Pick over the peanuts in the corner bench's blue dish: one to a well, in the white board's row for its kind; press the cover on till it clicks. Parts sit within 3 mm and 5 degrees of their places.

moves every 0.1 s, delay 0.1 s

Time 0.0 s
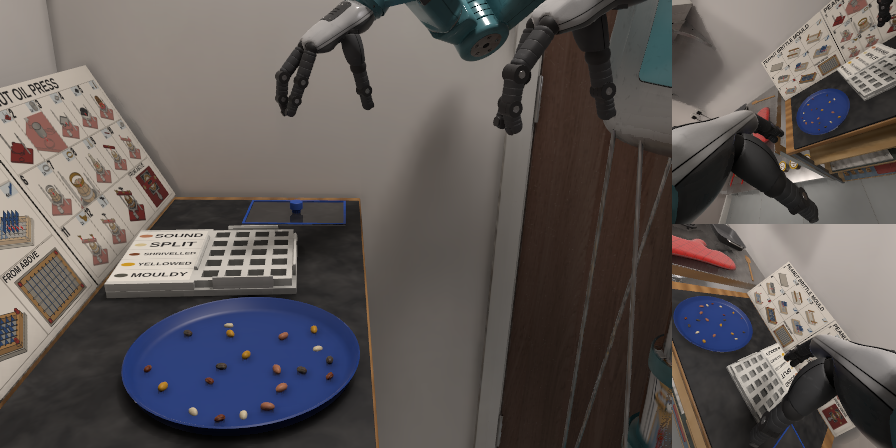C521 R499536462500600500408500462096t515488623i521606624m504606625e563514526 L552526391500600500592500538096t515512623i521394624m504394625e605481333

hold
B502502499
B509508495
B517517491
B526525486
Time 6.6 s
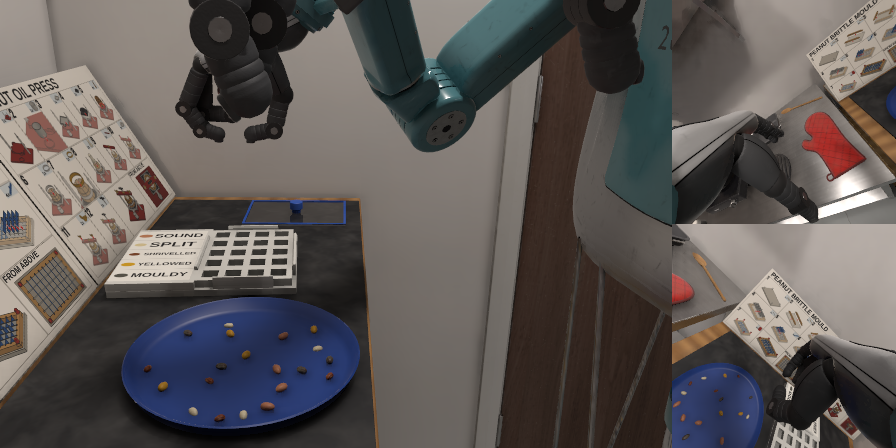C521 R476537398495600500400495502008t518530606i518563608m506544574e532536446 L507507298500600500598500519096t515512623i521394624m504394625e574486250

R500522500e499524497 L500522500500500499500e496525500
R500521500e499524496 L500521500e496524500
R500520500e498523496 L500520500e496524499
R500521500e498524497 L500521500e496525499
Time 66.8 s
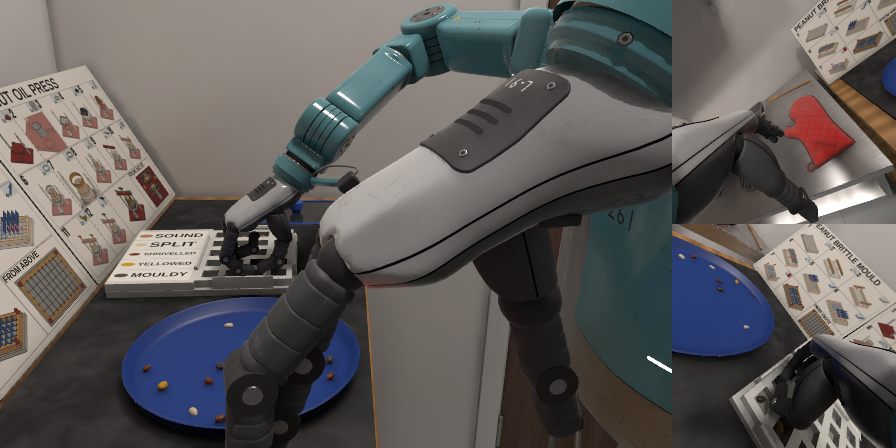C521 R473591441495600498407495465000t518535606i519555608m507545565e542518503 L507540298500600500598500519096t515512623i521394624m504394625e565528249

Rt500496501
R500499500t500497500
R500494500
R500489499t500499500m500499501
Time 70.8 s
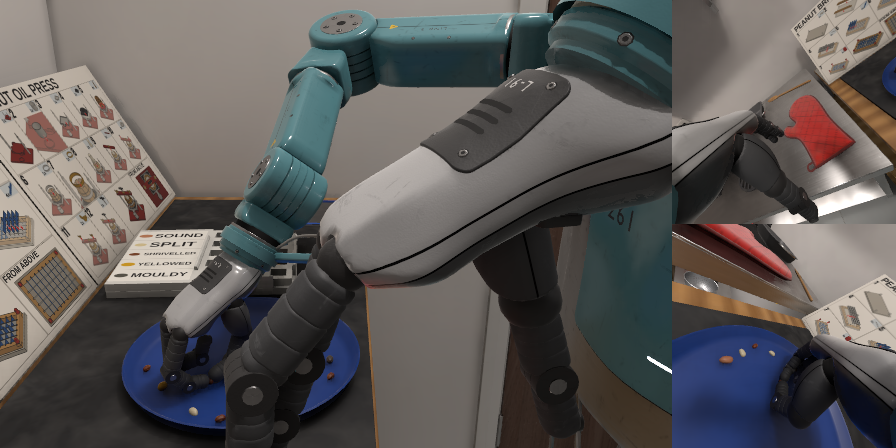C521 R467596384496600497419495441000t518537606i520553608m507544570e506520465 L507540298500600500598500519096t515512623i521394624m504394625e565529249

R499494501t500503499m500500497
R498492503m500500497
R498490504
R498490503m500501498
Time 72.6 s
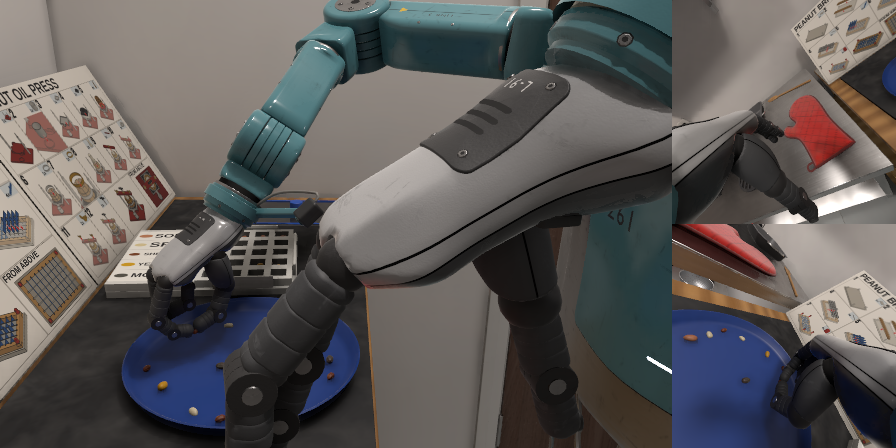C521 R460588398496600497419495441000t518537606i519553608m507545565e510513473 L507540298500600500598500519096t515512623i521394624m504394625e565529249

R481500539e512493517
R481500539e511498515
R481500539e512504516
R481500539e510503513
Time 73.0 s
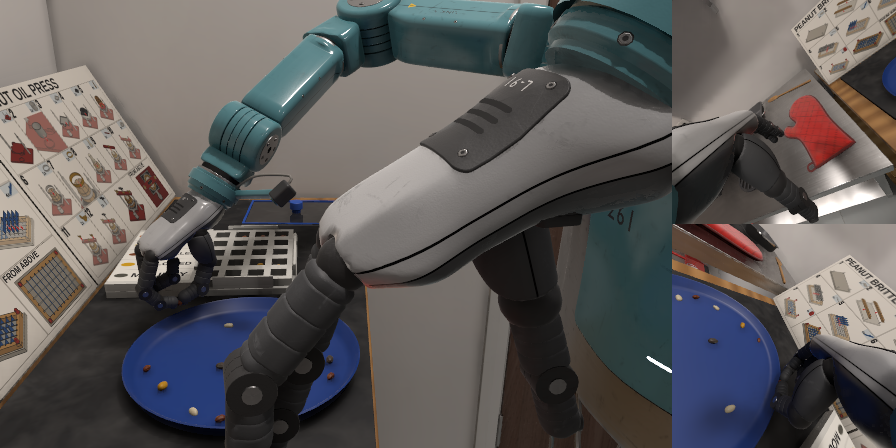C521 R452589414496600497419495441000t518537606i519553608m507545565e515512481 L507540298500600500598500519096t515512623i521394624m504394625e565528249

R482500540e510502512
R485500541e509503511
R490500542
R494501543
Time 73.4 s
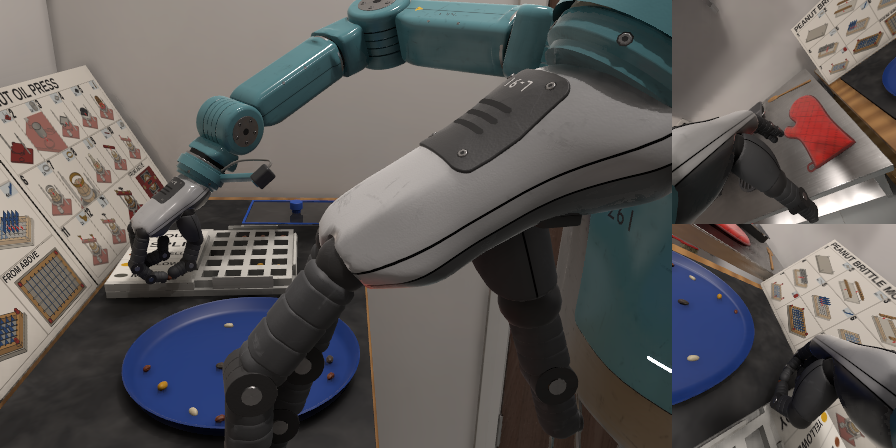C521 R446588432496600497419495441000t518537606i519553608m507545565e520513486 L507540298500600500598500519096t515512623i521394624m504394625e565528249

R496501543
R499500543
R506500540
R515500535
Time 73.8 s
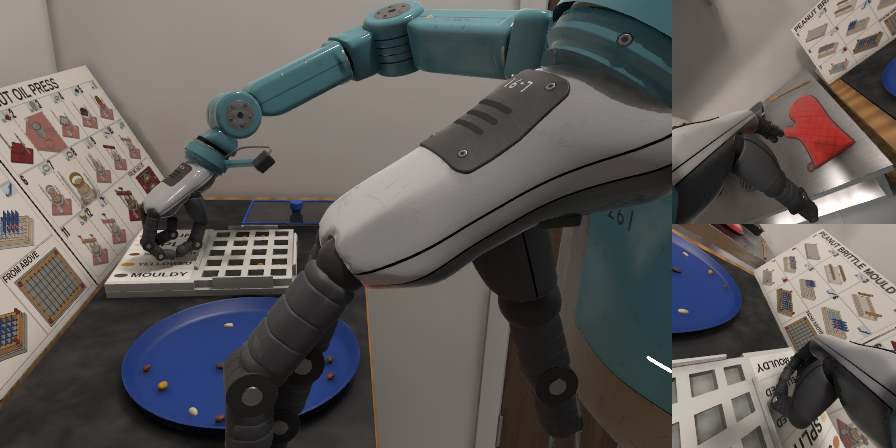C521 R445589450496600497419495441000t518537606i519553608m507545565e526517492 L507540298500600500598500519096t515512623i521394624m504394625e565529249

R528500524
R538500511
R543500503
R543500501500500500500
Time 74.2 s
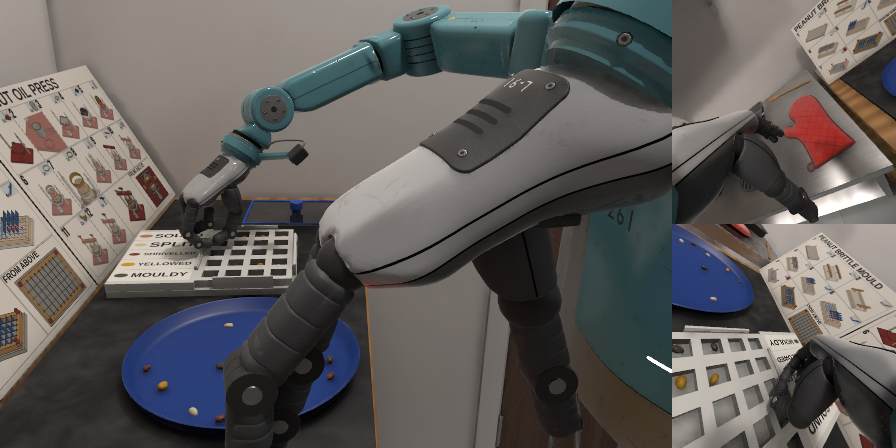C521 R458588458496600497419495441000t518537606i519553608m507545565e538518501 L507540298500600500598500519096t515512623i521394624m504394625e565529249

R540500501i500496497
R535500501
R529501501
R523501501
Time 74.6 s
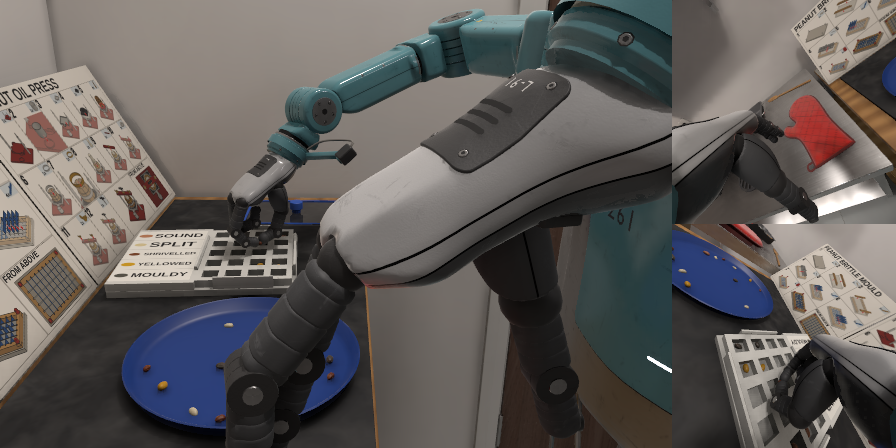C521 R474589458495600497419494441000t518537606i519553608m507545565e553520507 L507540298500600500598500519096t515512623i521394624m504394625e565529249

R515501501
R509501500
R505501500
hold
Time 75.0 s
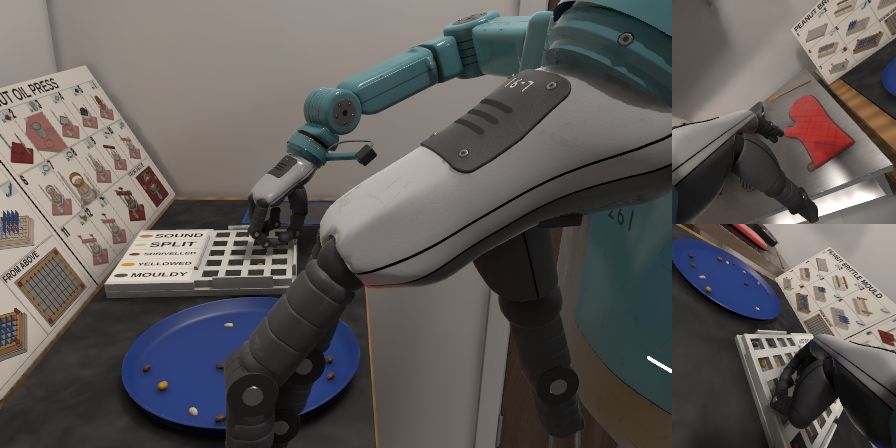C521 R480589459496600497419495441000t518537606i519553608m507545565e560520509 L507540298500600500598500519096t515512623i521394624m504394625e565529249

hold
hold
R499503500
R499505500t500502499i500497498
R500504500t500501500i500499500
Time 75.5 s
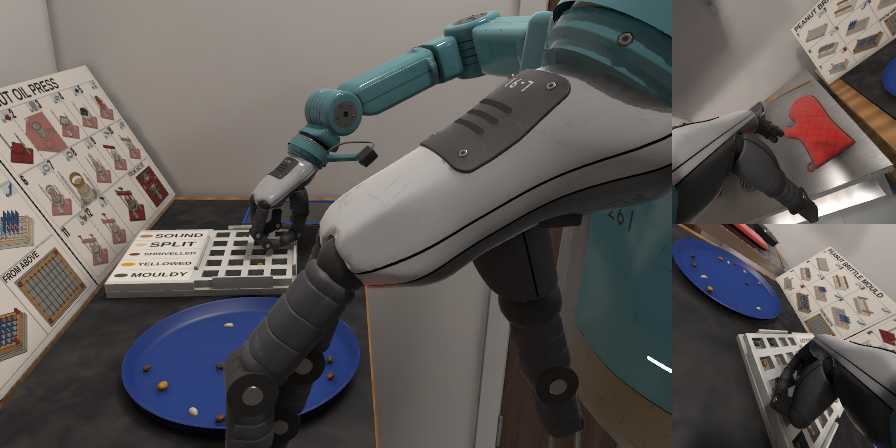C521 R480590459496600497419495441000t518537606i519553608m507545565e560520509 L507540298500600500598500519096t515512623i521394624m504394625e565528249

Rt500499500i500501500
Rt500498500
Rt500497500i500502500
Rt500495500i499507500m500500502
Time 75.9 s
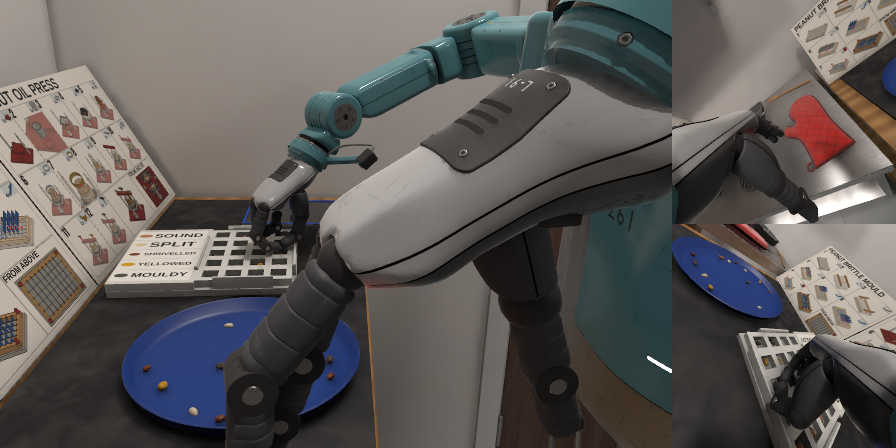C521 R480590459496600497419495441000t518536606i519554608m507545565e560520509 L507540298500600500598500519096t515512623i521394624m504394625e565528249

Rt500497501m500501504
Rt500499501m500499507
Rm499499506
R500496500m499498504
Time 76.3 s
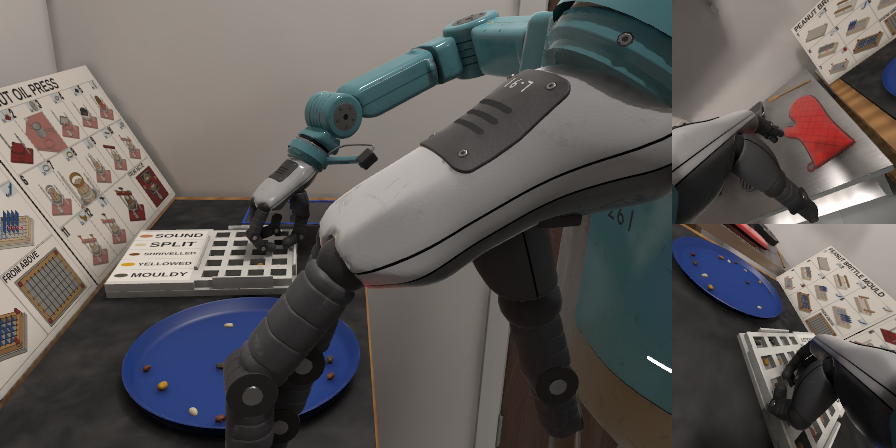C521 R480590459496600497419495441005t518533607i518560608m507544570e560520509 L507540298500600500598500519096t515512623i521394624m504394625e565528249

R500492499m500500502
R498488491500497500500m500500501
R496487481500494500500m500500501
R494490465500489500500m500500501
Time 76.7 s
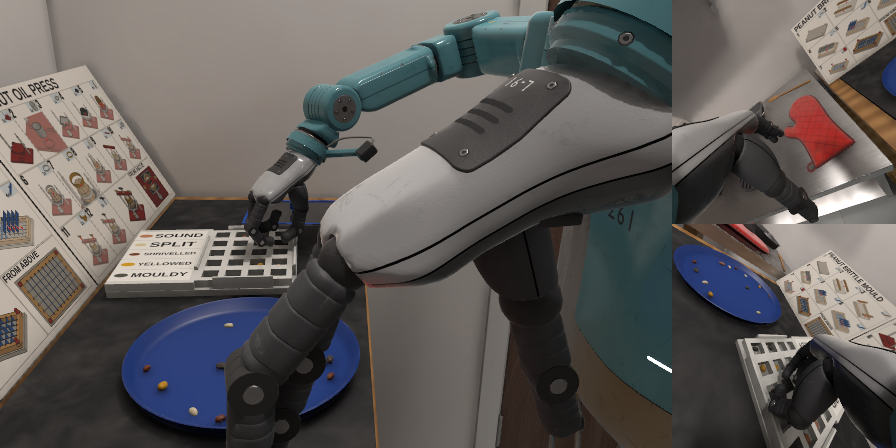C521 R480587456496600497421495439004t518533607i518561608m506544573e560520509 L507540298500600500598500519096t515512623i521394624m504394625e565529249

R492493452500485500500m500500501
R490495445500483500500e454490484
R490496443500483500500
R490497444500483500500
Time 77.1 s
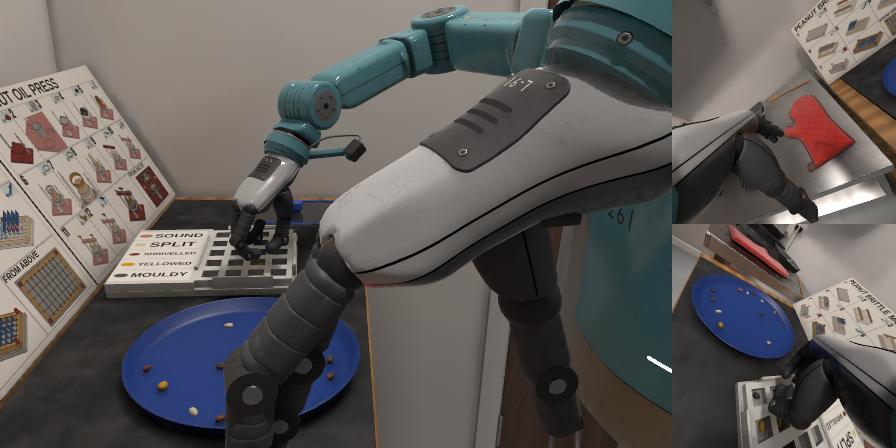C521 R476584436497600496436495423004t518533607i518561608m506543574e546518504 L507540298500600500598500519096t515512623i521394624m504394625e565528249

R491501444499483500500
R490502444499483500500
R491503443500483500500e458497462
R491504443500483500500e460500457
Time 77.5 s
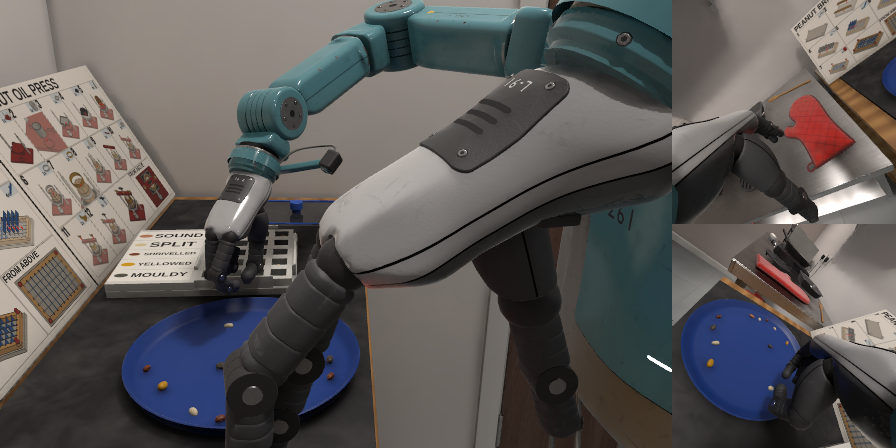C521 R471584412498600495457495410004t518533607i518561608m506543574e526515492 L507540298500600500598500519096t515512623i521394624m504394625e565528249

R491506446499484501500e467506459
R493514459499488501500e476513466
R496521475500492500500e485515476
R498516488500496500500e493510487
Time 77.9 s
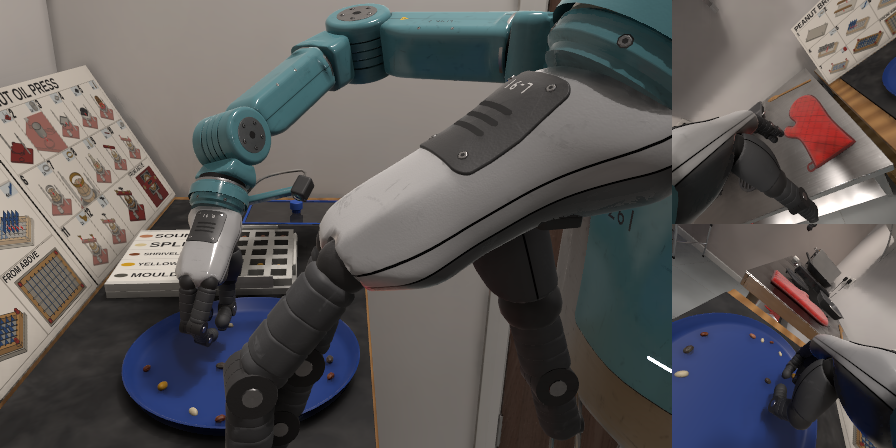C521 R468589392499600495477495403004t518533607i518561608m506543574e511517475 L507540298500600500598500519096t515512623i521394624m504394625e565528249

hold
hold
hold
R503508500
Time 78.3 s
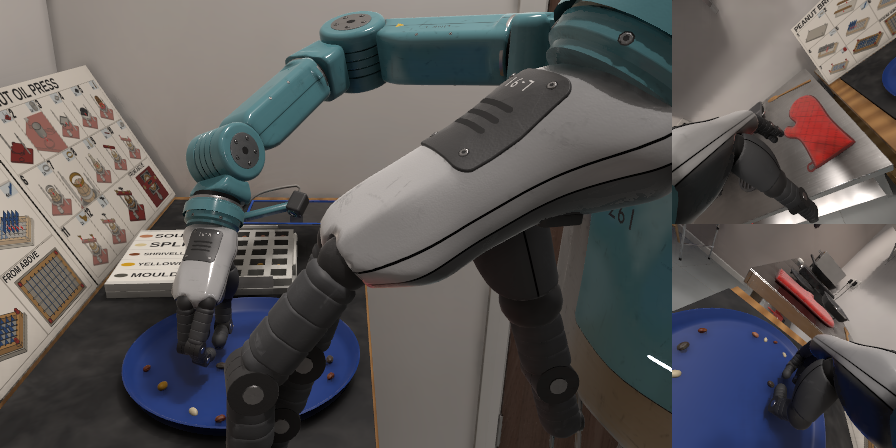C521 R468591390499600495479495402004t518533607i518561608m506543574e509520471 L507540298500600500598500519096t515512623i521394624m504394625e566528249

R505514499
R505513499
R502507499
R500503500
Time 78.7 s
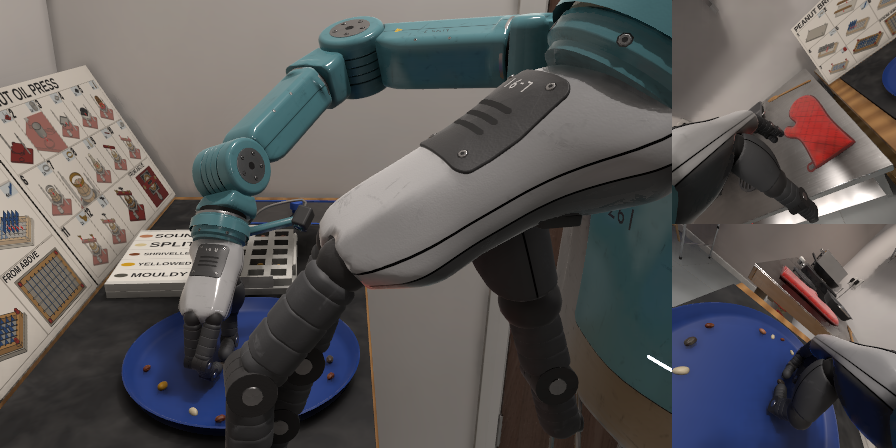C521 R469596390499600495479495402004t518533607i518561608m506543574e509522471 L507540298500600500598500519096t515512623i521394624m504394625e566528249

hold
hold
Rt500502500i501497500
Rt500504500i501495500
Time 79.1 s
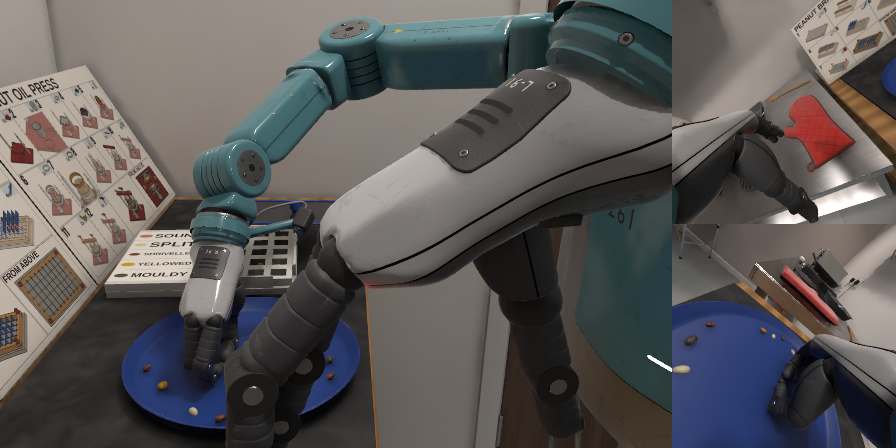C521 R469596390499600495479495402004t518534606i518561608m506543574e509522471 L507540298500600500598500519096t515512623i521394624m504394625e566528249

Ri501495500
Ri500495500
Rt500499500
Rt500499499i500498499
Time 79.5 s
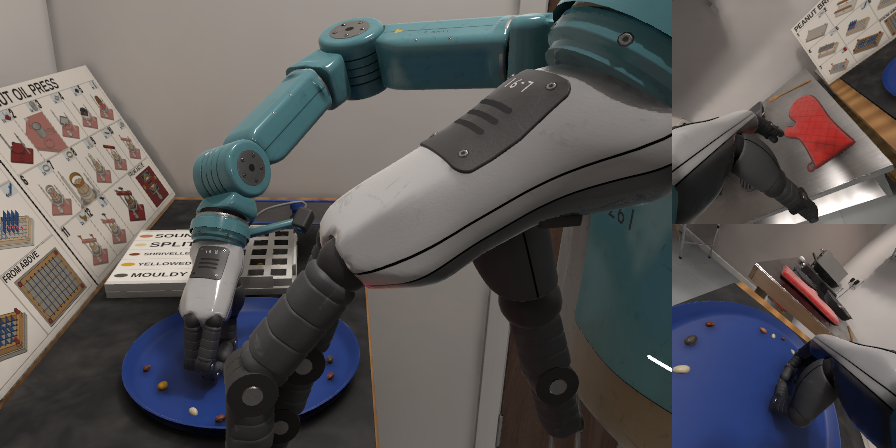C521 R469596390499600495479495402000t518537607i519555608m506543574e509522471 L507540298500600500598500519096t515512623i521394624m504394625e566528249

Rt500501498i500498498m500500497
R500499500
R500496500t500504499i500497499m500500497
R498493500m500500497
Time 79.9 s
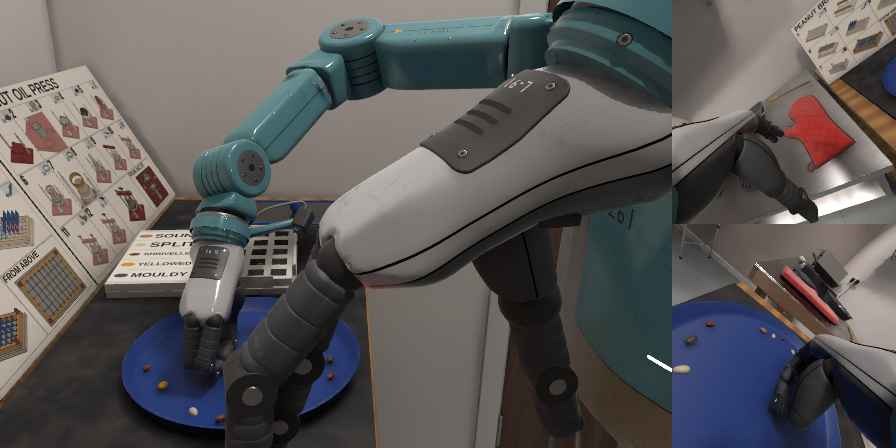C521 R469596390499600495479495402000t518536605i519554607m506544571e509522471 L507540298500600500598500519096t515512623i521394624m504394625e566528249

R497492501m500500497
R496491501i501497499m500500497
R496491501t501504498i501496498m500500497
R498494501m500500497
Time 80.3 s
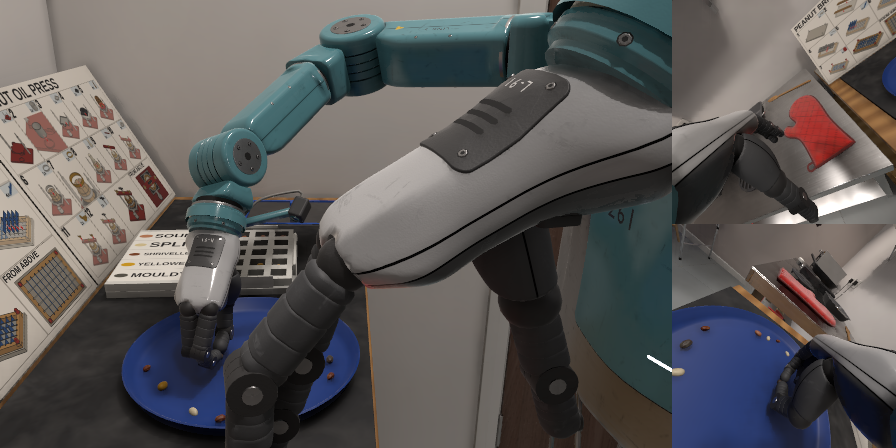C521 R468592390499600495479495402000t518537606i519554608m507544568e509521472 L507540298500600500598500519096t515512623i521394624m504394625e566528249

hold
R500500500
hold
R500499500
R499497503
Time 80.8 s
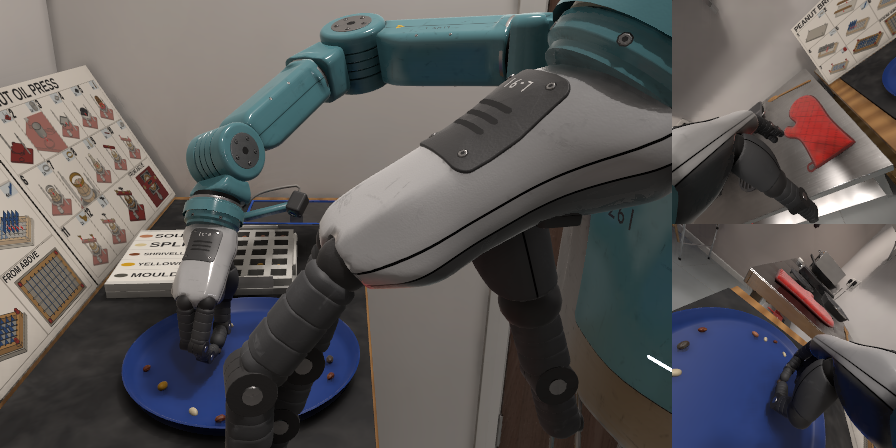C521 R468591390499600495479495402000t518537606i519554608m507544565e509520472 L507540298500600500598500519096t515512623i521394624m504394625e566528249

R497494506
R494493511
R492495516
R489498523e506501510
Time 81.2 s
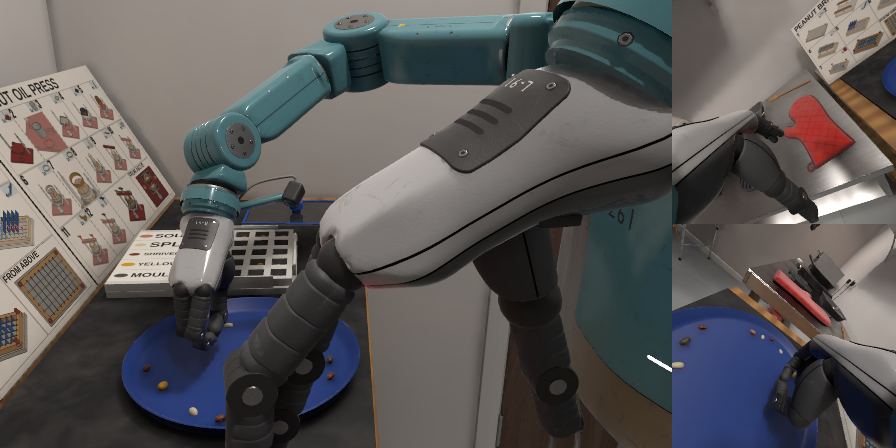C521 R466589394499600495479495402000t518537606i519554608m507544565e510520473 L507540298500600500598500519096t515512623i521394624m504394625e566528249

R486499528e507502511
R484500533e507504511
R483500536e507505510
R481500538e507505509
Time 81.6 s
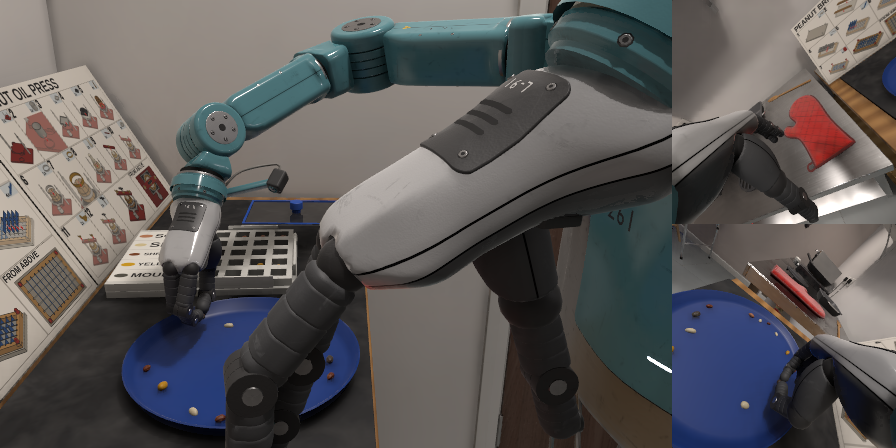C521 R460589406499600495479495402000t518537606i519554608m507544565e513521478 L507540298500600500598500519096t515512623i521394624m504394625e565529249

R481500537e505505506
R481501537500500500500e504504504
R482500537e502504502
R482500538e501504500
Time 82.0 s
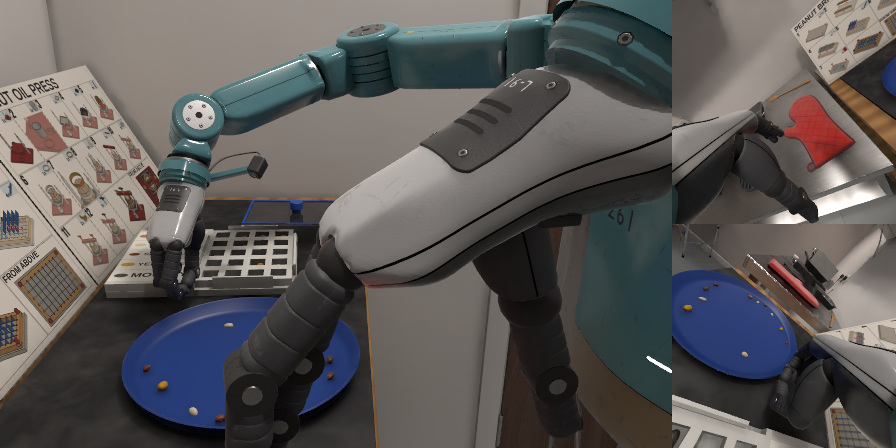C521 R452589422499600494479494402000t518537606i519554608m507544565e515523481 L507540298500600500598500519096t515512623i521394624m504394625e565528249

R485500537e500503499
R500500532
R517500525
R528500515
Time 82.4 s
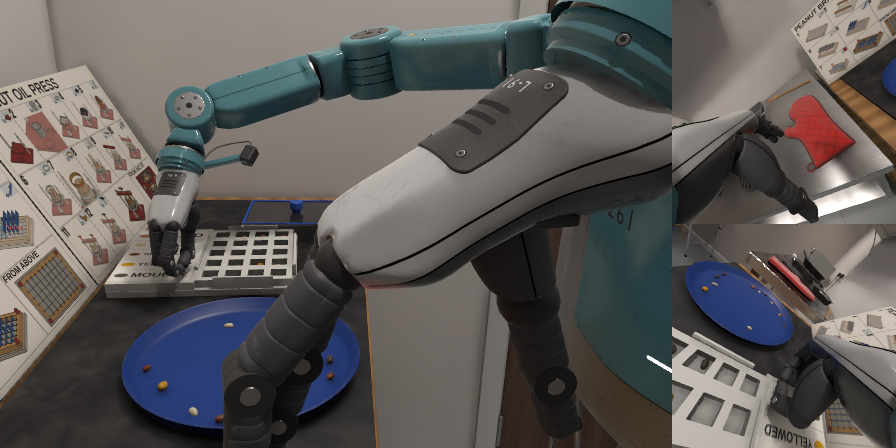C521 R450589437499600494479494402000t518537606i519554608m507544565e517525482 L507540298500600500598500519096t515512623i521394624m504394625e566528249

R530500506
R527500501
R522501500
R516501500
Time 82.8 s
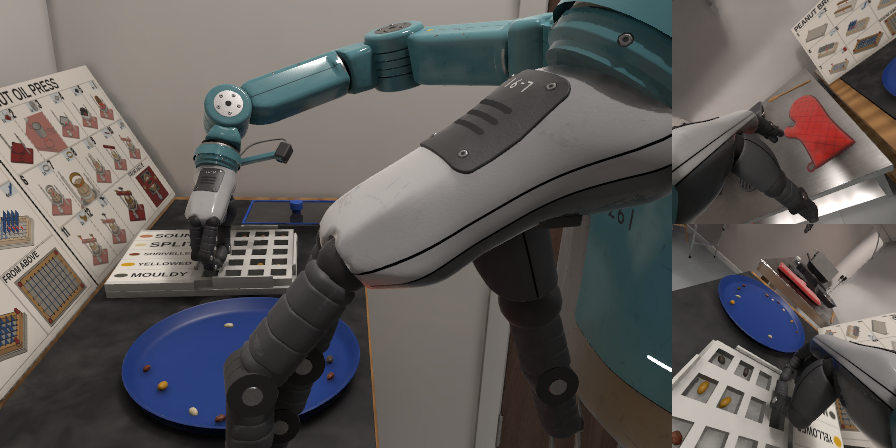C521 R462588439499600495479495402000t518537606i519554608m507544565e526523492 L507540298500600500598500519096t515512623i521394624m504394625e566528249

R510502500
R505501500
hold
R500500500
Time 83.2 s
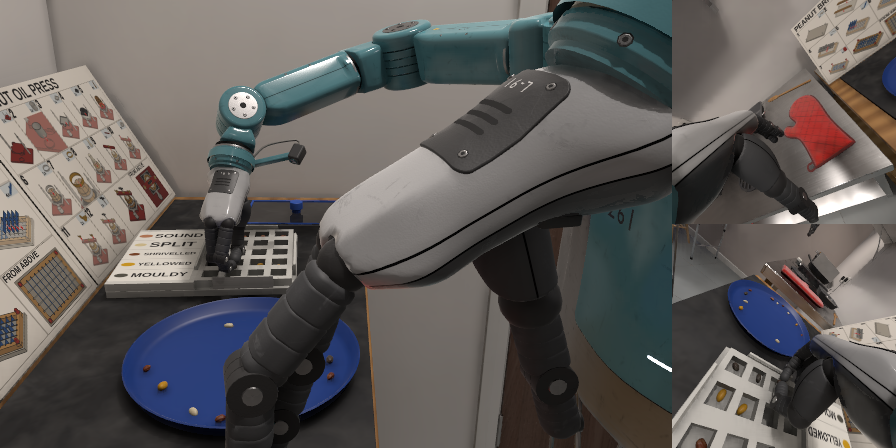C521 R465589440499600495479495402000t518537606i519554608m507544565e530523495 L507540298500600500598500519096t515512623i521394624m504394625e566528249

hold
R500501500
R500503500
R500505500t500503499i500497499m500501499
Rt500501500i500499500m500500499
Rt500499500i500501500m500499500
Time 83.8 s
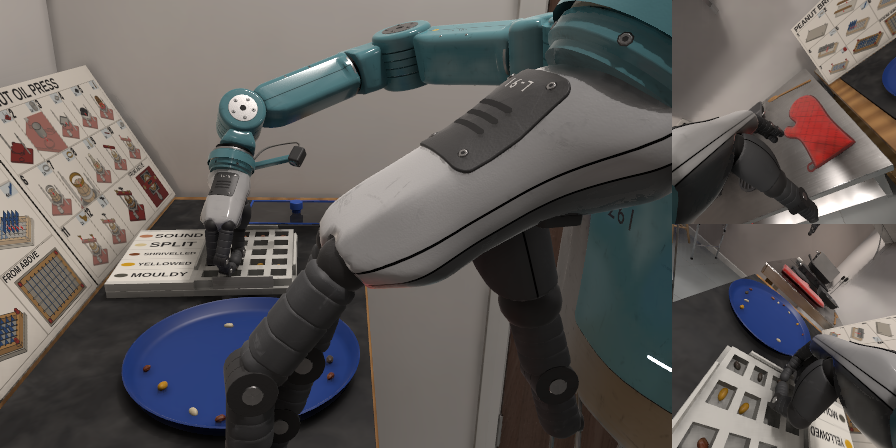C521 R465590440499600495479495402000t518536606i519554608m507544565e529523495 L507540298500600500598500519096t515512623i521394624m504394625e566528249

R500500500t500498500i500502500m500499501
Rt500497500i500503500m500500501
Rt500496500i499506500m500500503
Rt500498500m500500506
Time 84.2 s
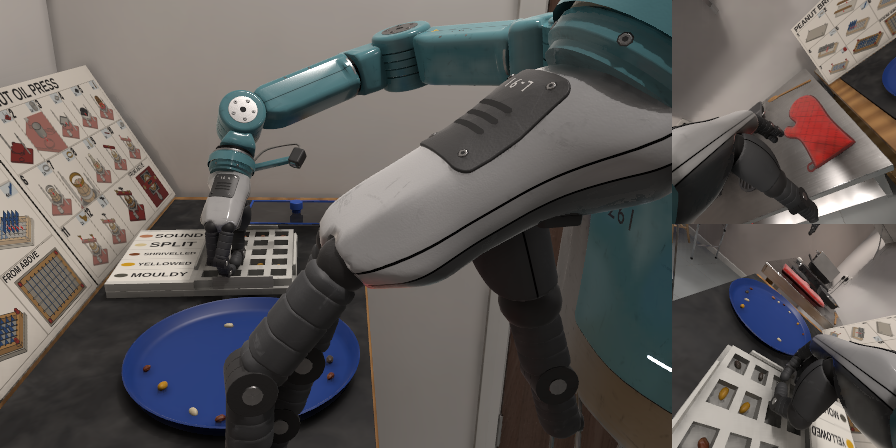C521 R465590440499600495479495402000t518535606i519555608m507543565e529524495 L507540298500600500598500519096t515512623i521394624m504394625e566528249

Rm500500506
Rm500500505
R500496500i500501500
R500492499500501500500
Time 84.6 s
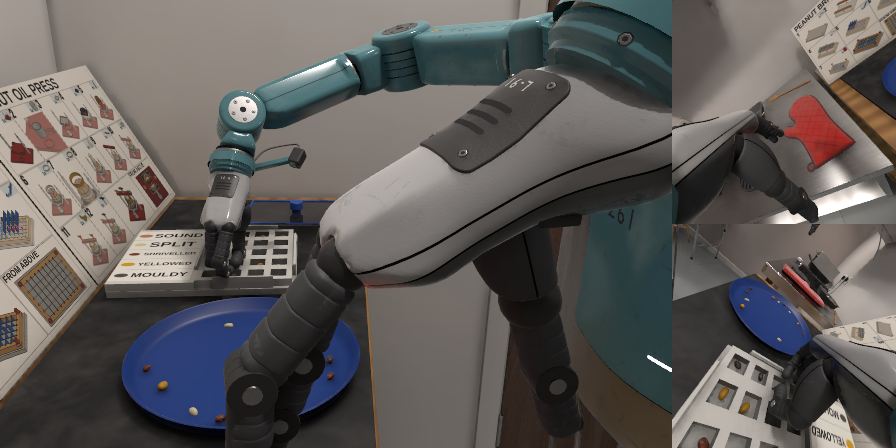C521 R465590440499600495479495402004t518533606i518560608m507543572e529524495 L507540298500600500598500519096t515512623i521394624m504394625e566528249

R499488494500505500500
R498487488500511500500m500501501
R497491480500520500500e503490503
R496495473500527500500e499488500
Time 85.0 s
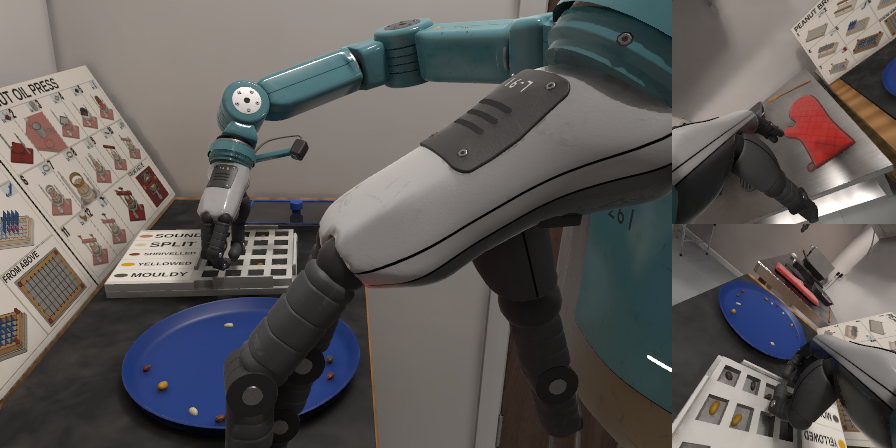C521 R465586437499600495471495404004t518533606i518561608m507543573e530522495 L507540298500600500598500519096t515512623i521394624m504394625e566528249

R496496470500529500500
R496496470500528500500
R497497471500527500500e489499491
R497498471500527501500e487508489
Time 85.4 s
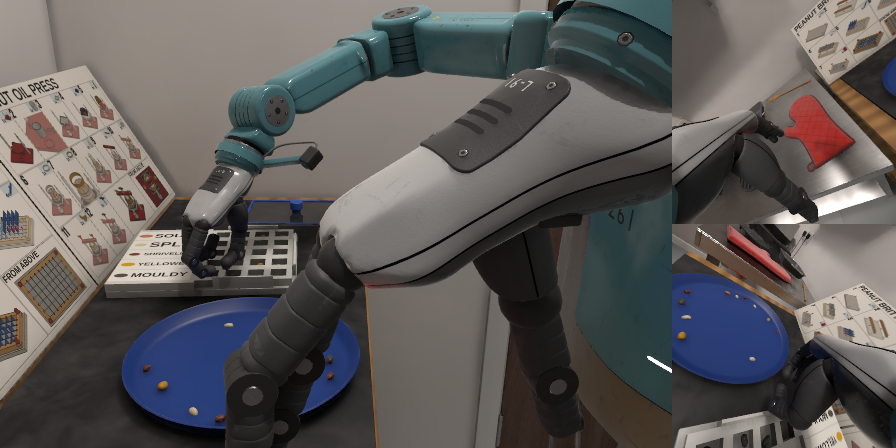C521 R463584425497600497437496423005t518533606i518561608m507544574e528517494 L507540298500600500598500519096t515512623i521394624m504394625e565528249

R496498470500530501500e482513483
R494498467499533501500
R493499463499536501500
R494501461500537501500
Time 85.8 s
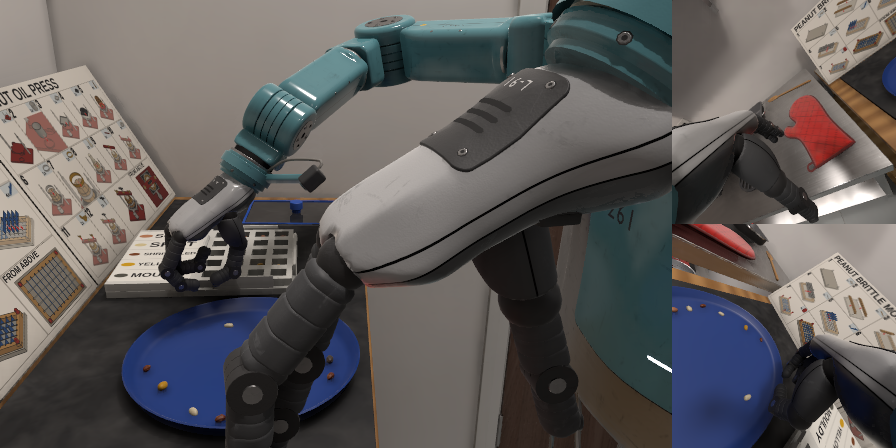C521 R461584412496600498410496456005t518533606i518561608m507544574e520521487 L507540298500600500598500519096t515512623i521394624m504394625e565528249

R495502460500538501500e464509442
R495503460500539500500e468509434
R494504460500539500500e474510427
R496508463501535500500e482508430
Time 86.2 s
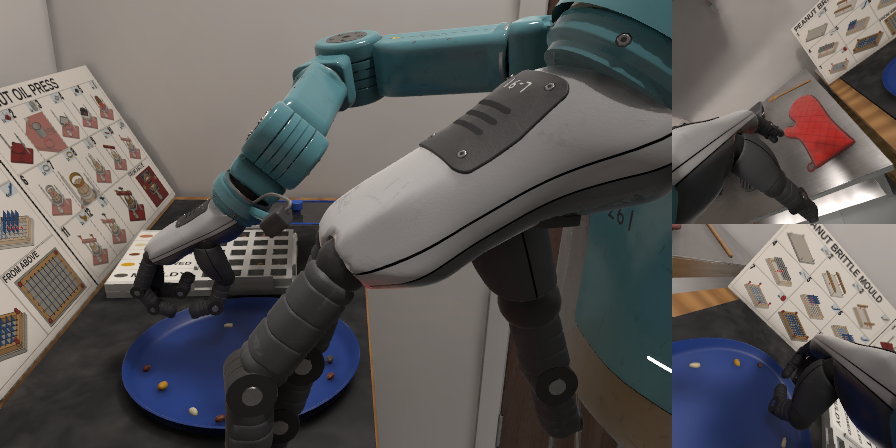C521 R459584396495600500401495509005t518533606i518561608m507544574e506526464 L507540298500600500598500519096t515512623i521394624m504394625e565528249

R498517472501526500500e491510445
R499521483501516501500e497511464
R500515493500508500500
hold
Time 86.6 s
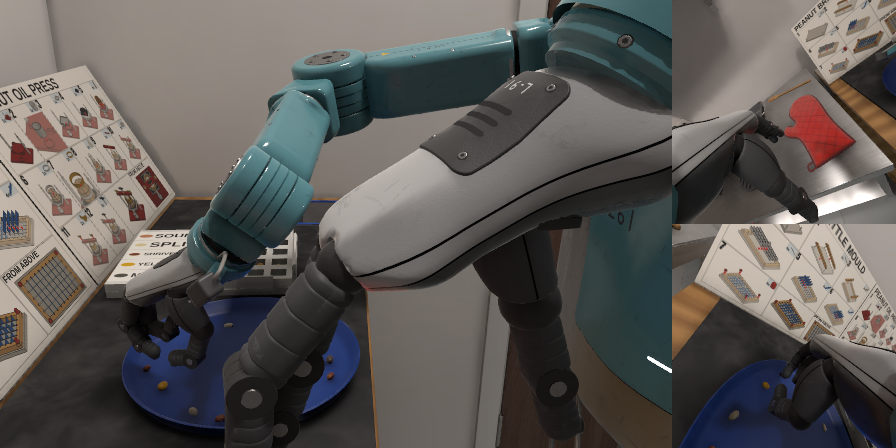C521 R457590384495600503412495547005t518533606i518561608m507544574e501530440 L507540298500600500598500519096t515512623i521394624m504394625e565528249

R500500500500500500500
hold
R499502500
R497509497
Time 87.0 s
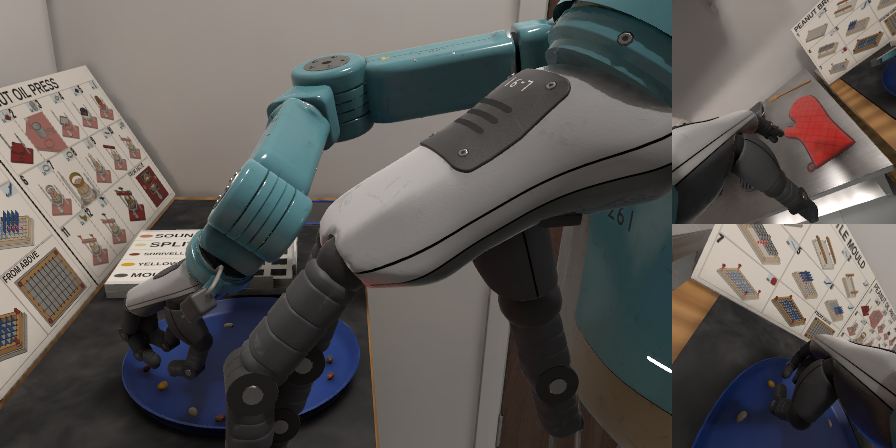C521 R457591383495600503413495549005t518533606i518561608m507544574e501531439 L507540298500600500598500519096t515512623i521394624m504394625e565529249

R496514496
R498511497
R499506499
hold
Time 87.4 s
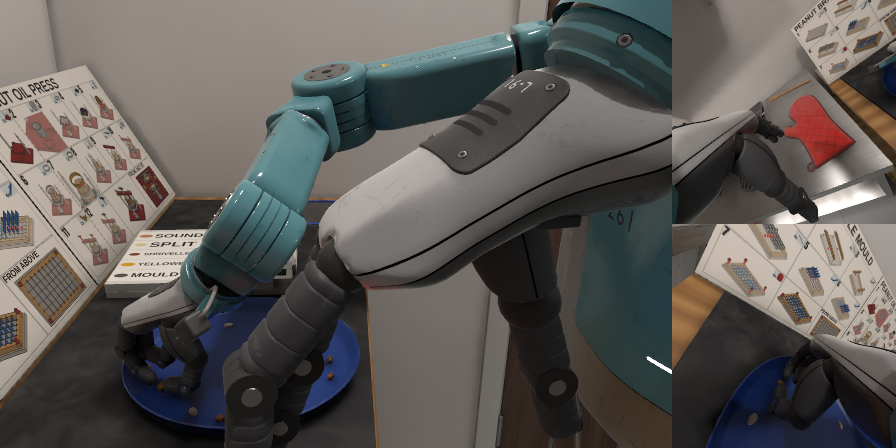C521 R456596382495600503413495549005t518533606i518561608m507544574e501533437 L507540298500600500598500519096t515512623i521394624m504394625e565529249

hold
Rt500501500i500499500
Rt500505500i500495500
hold
Ri501495500
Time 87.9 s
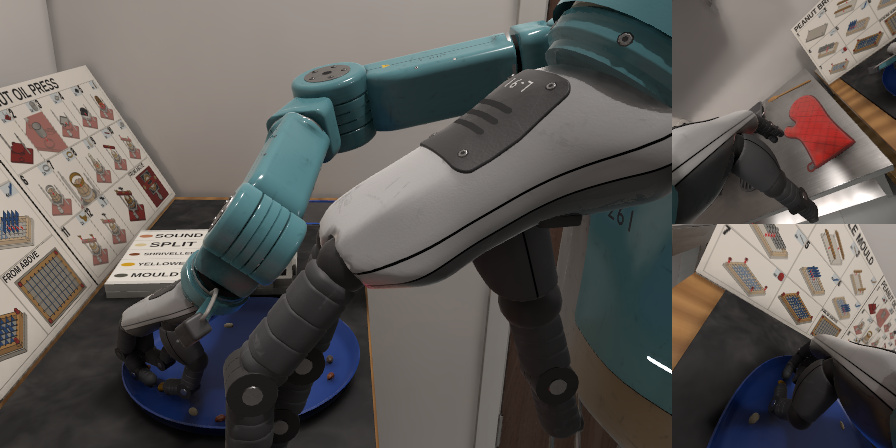C521 R456596382495600503413495549003t518534606i518560608m507544574e501533437 L507540298500600500598500519096t515512623i521394624m504394625e565529249

Ri501495500
Rt500497499i500499499
Rt500499498i500498498m500500499
Rt500501498i500498498m500500497
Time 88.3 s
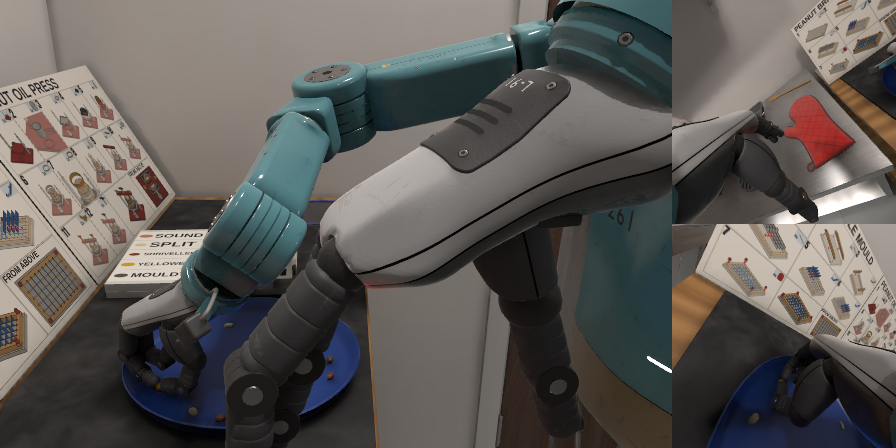C521 R456596382495600503413495549000t517536606i519555608m507544574e501533437 L507540298500600500598500519096t515512623i521394624m504394625e565529249

Rt501503499i501497499
R500499500m500500497
R500497500i500497499m500500497
R501494501m500500497
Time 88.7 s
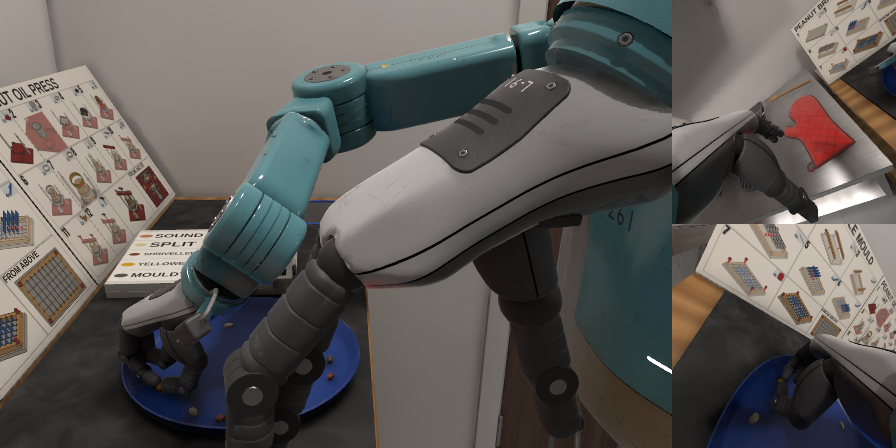C521 R456596382495600503413495549000t518536605i519554607m507544571e501533437 L507540298500600500598500519096t515512623i521394624m504394625e565529249

R502493502t500503499m500500497
R502491503m500500497
R502490503i501497498m500500497
R501493502
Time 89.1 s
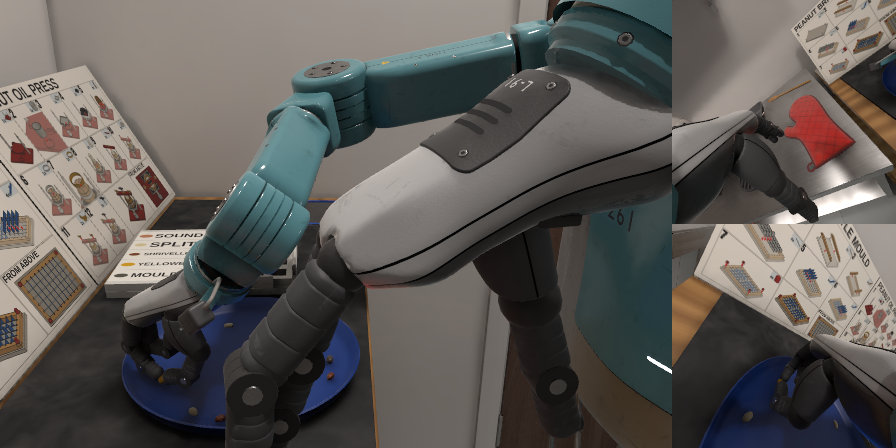C521 R457593383495600503413495549000t518536606i519554608m507544567e501532438 L507540298500600500598500519096t515512623i521394624m504394625e565529249

R501497501
hold
R500500500
hold
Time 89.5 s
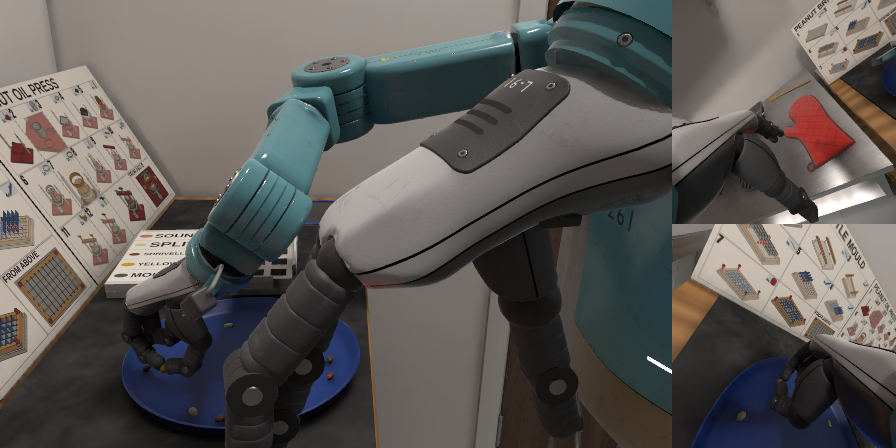C521 R457591383495600503413495549000t518536606i519554607m507544565e501531439 L507540298500600500598500519096t515512623i521394624m504394625e565529249

R501492507
R502481517
R503480535e503485536
R505487553e508486551
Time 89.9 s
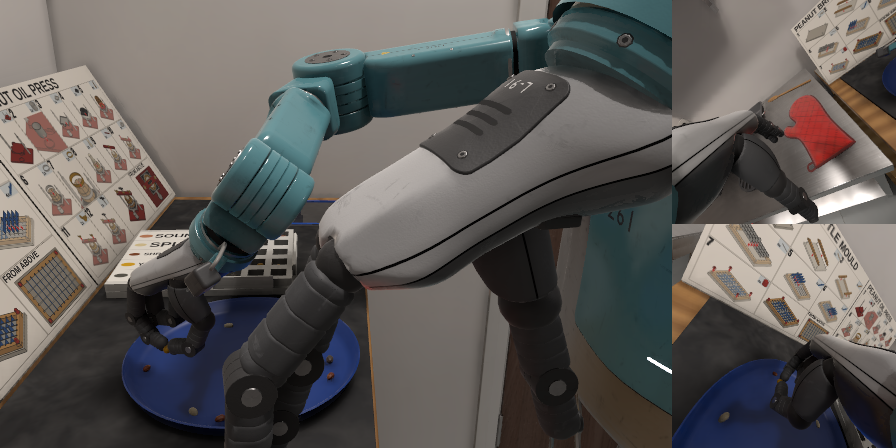C521 R458586388495600503413495548000t518536606i519554607m507544565e501529443 L507540298500600500598500519096t515512623i521394624m504394625e565529249

R507494565
R508497568
R507498566
R507501566e533492556
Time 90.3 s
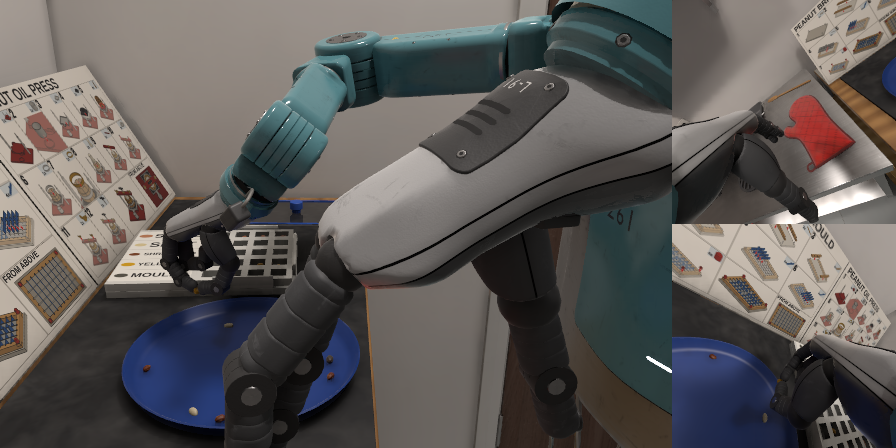C521 R461584415495600502413494548000t518536606i519554607m507544565e507525467 L507540298500600500598500519096t515512623i521394624m504394625e566529249

R507504566
R507505566
R506510554
R504514536
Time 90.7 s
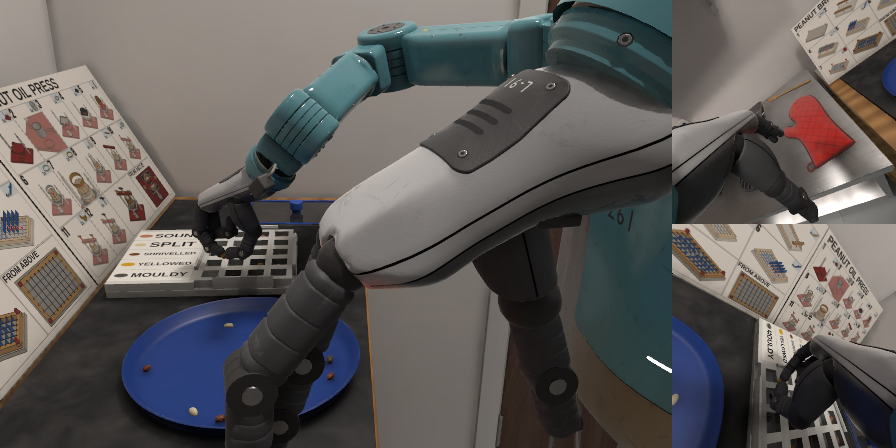C521 R464585443495600503413495549000t518536606i519554607m507544565e523523490 L507540298500600500598500519096t515512623i521394624m504394625e566529249

R502512518
R501506507
hold
hold
